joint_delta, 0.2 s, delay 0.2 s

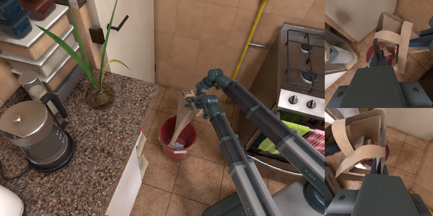R joints -6 168 160 20 -76 -56, 825 -17 619, 21 35 -92, 86 -51 0, 2. L joints -13 100 100 -15 -56 26, 776 56 646, 59 9 -81, 14 -99 -1, 2. Torso joints 349. Camera 143 570 1717, 52 -28 -81, -46 -89 2

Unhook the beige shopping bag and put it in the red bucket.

R500500500500500500498 L500500500500500500498 T463
